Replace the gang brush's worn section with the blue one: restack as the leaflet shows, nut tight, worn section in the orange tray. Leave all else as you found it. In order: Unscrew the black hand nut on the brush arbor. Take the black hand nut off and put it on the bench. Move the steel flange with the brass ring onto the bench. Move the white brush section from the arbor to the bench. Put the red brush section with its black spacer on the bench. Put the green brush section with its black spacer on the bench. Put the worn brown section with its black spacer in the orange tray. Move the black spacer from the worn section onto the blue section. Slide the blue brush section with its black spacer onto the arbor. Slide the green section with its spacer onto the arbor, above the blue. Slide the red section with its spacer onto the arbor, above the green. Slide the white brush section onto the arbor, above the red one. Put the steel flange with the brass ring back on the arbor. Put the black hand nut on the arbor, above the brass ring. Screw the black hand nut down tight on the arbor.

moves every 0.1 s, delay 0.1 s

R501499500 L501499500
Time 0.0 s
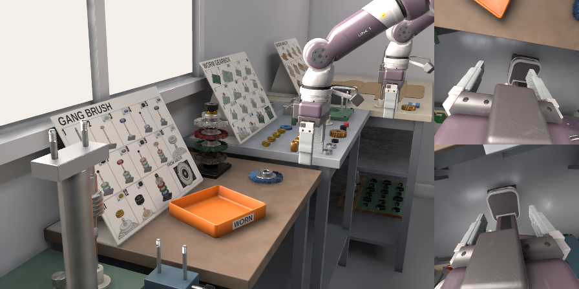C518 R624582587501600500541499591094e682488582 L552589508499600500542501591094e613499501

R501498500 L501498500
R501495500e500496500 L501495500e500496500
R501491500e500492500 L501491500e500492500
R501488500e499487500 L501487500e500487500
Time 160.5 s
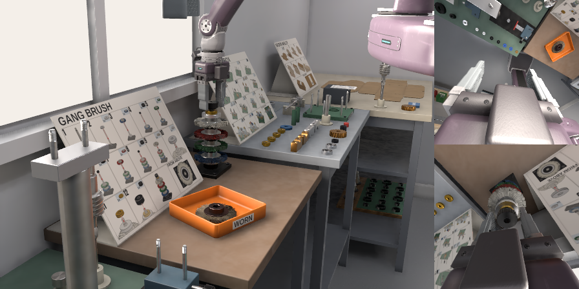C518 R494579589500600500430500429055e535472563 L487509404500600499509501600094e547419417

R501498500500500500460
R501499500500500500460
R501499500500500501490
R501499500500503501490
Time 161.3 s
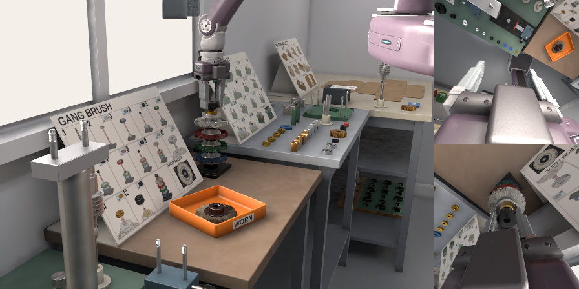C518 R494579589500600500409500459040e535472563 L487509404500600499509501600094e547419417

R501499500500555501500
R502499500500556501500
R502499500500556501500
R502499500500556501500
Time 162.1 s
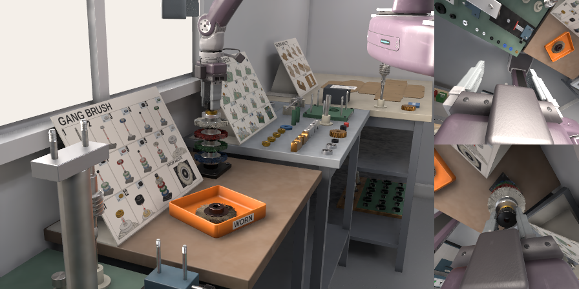C518 R493579589500600500465500594040e535472563 L487509404500600499509501600094e547419417

R504499499499556500500
R504499499499556500500
R504499498499556500500
R504499498499557500500
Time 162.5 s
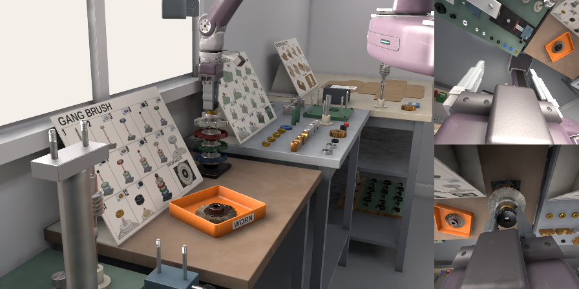C518 R493579589500600501545499589040e535472563 L487509405500600499509501600094e547419417

R504499497499556500500
R504499497499556501500
R503499497499556501500
R503499497499556501500
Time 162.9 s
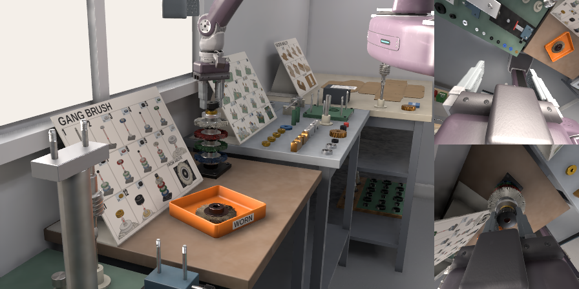C518 R494580590500600501596499528040e535472563 L487509405500600499509501600094e547419417

R503499496499557501500e498499502 Le497502500
R502499496499556501500
R502499496499556502500
R502499497499556502500
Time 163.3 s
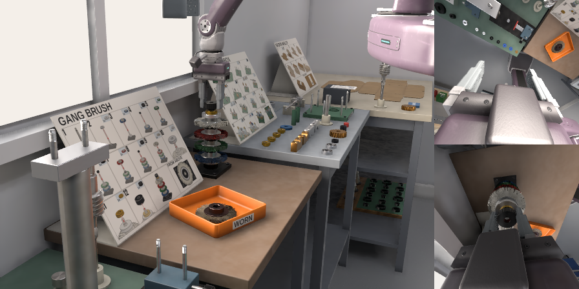C518 R494580590501600500586500449040e535472563 L487509405500600499509501600094e547419417

R501499497500556501500
R501499497500557501500
R501499497500556501500
R500499498500555501500
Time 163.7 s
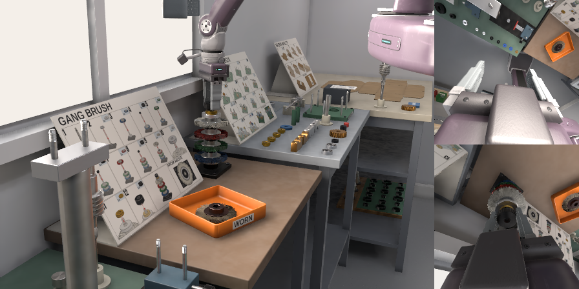C518 R494580589500600500520500402040e535472563 L487509405500600499509501600094e547419417

R500499498500546500500
R500499498500536500500
R500499498500521501500
hold
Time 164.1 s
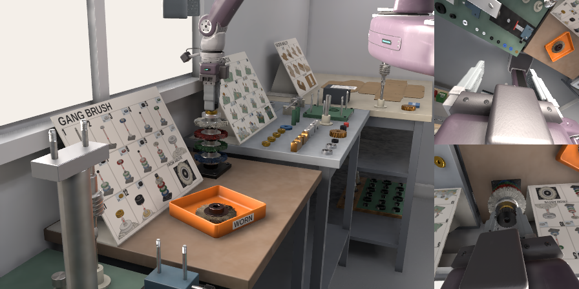C518 R494580589500600500468500405040e535472563 L487509405500600499509501600094e547419417

hold
hold
R500499499500500500515
hold
hold
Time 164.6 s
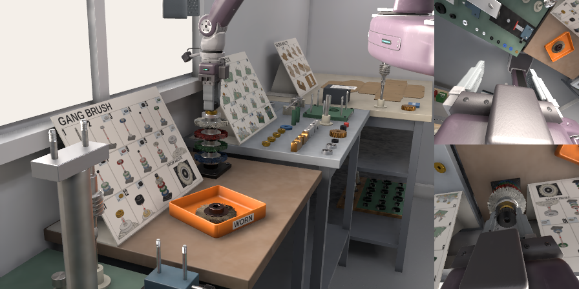C518 R494580589501600500467501406055e535472563 L487509404500600499509501600094e547419417

hold
R501499500500492501500
R502499499500479501500
R501499499500465500500
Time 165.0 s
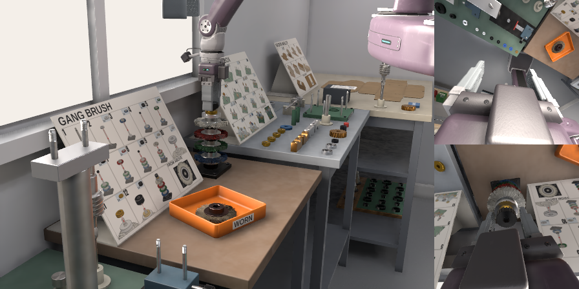C518 R494580589500600500475500403055e535472563 L487509404500600499509501600094e547419417

R501499499500453500500
R501499500500446500500
R501498500501445500500
R501499500501444500500
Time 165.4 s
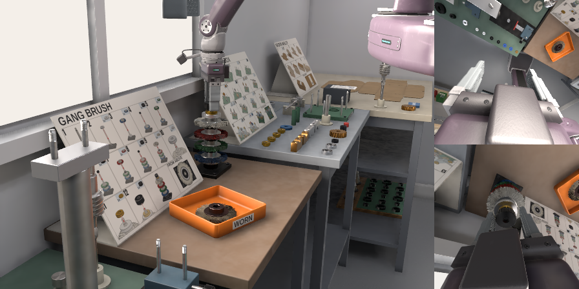C518 R494580589500600500542500409055e535472563 L487509404500600499509501600094e547419417

R501499499500443500500
R501499499500444500500
R501499499500445500500
R501499500501443500500
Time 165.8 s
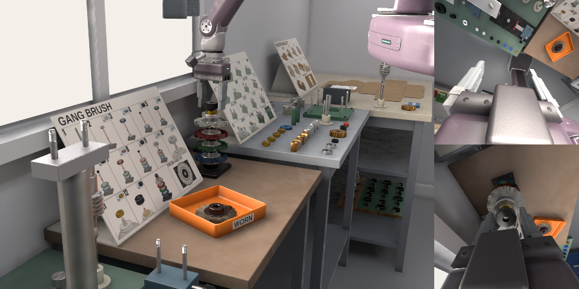C518 R494580589499600500595500469055e535472563 L487509404500600499509501600094e547419417

R501499500501444500500
R501499499501444499500
R501499499500444499500
R501499499500444500500
